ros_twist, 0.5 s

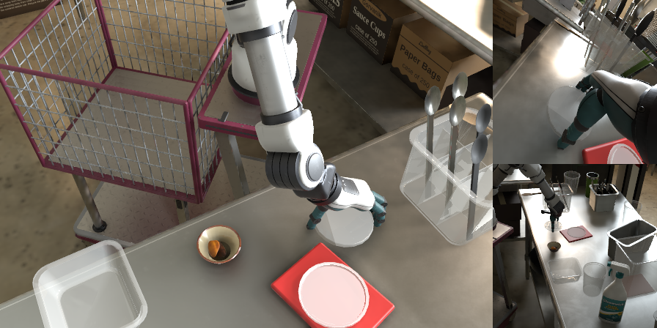R 523 -453 10, 2 1 -100, 86 50 3, 96, tips 15 -17 121, 21 109 122, 4 111 123, -13 104 121. Camera 490 -1005 775, -18 62 -76, 96 28 0

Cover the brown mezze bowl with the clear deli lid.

twist: {linear: {x: 0.000, y: 0.001, z: 0.018}, angular: {x: 0.00, y: 0.00, z: 0.00}}
gripper: {position: 0.096}
thumb: {thumb_x: 0.000, thumb_y: 0.000, thumb_z: 0.000}
index: {index_x: 0.000, index_y: 0.000, index_z: 0.000}
middle: {middle_x: 0.000, middle_y: 0.000, middle_z: 0.000}
ring: {ring_x: 0.000, ring_y: 0.000, ring_z: 0.000}
